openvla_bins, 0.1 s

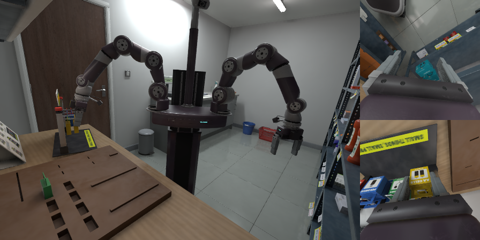R -555 13 869, -28 95 12, 57 27 -78, 51. L 494 151 769, -7 96 28, 100 5 7, 94. Base. Camera 438, 7 -96 -28

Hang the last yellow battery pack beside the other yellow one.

125 130 126 128 128 128 123 128 128 128 128 128 128 255 128 128 128
